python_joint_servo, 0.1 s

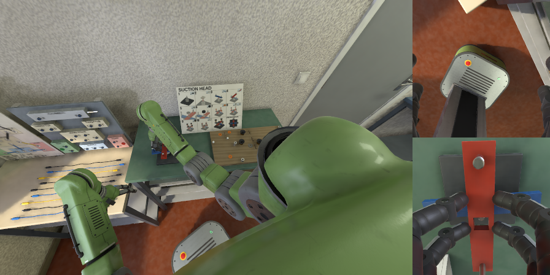R joints -11 21 35 62 110 160 59, 578 -100 108, 0 0 -100, 47 88 0, 23, tips 18 -20 146, 18 19 146, -18 19 146, -18 -19 146. L joints -1 -34 82 62 125 142 -116, 435 191 70, 0 0 -100, 48 -88 0, 126, tips 18 74 147, 18 -74 147, -18 -74 147, -18 74 147. Torso joints 742. Base. Head -35 52. Camera 96 -43 733, 51 -36 -79, -57 -82 0
right.servo_j([-0.194, 0.360, 0.604, 1.076, 1.911, 2.790, 1.024])
right.gripper.move(0.023)
right.move_thumb(0.018, -0.020, 0.146)
right.move_index(0.018, 0.019, 0.146)
right.move_middle(-0.018, 0.019, 0.146)
right.move_ring(-0.018, -0.019, 0.146)
left.servo_j([-0.020, -0.595, 1.423, 1.091, 2.175, 2.477, -2.017])
left.gripper.move(0.126)
left.move_thumb(0.018, 0.074, 0.147)
left.move_index(0.018, -0.074, 0.147)
left.move_middle(-0.018, -0.074, 0.147)
left.move_ring(-0.018, 0.074, 0.147)
torso.move(0.742)
base.move(0.000, 0.000, 0.000)
head.move(-0.610, 0.901)

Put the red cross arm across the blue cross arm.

right.servo_j([-0.196, 0.359, 0.576, 1.086, 1.971, 2.723, 1.087])
right.gripper.move(0.008)
right.move_thumb(0.018, -0.008, 0.141)
right.move_index(0.018, 0.001, 0.139)
right.move_middle(-0.018, 0.001, 0.139)
right.move_ring(-0.018, -0.001, 0.140)
left.servo_j([-0.020, -0.595, 1.419, 1.093, 2.178, 2.473, -2.015])
torso.move(0.744)
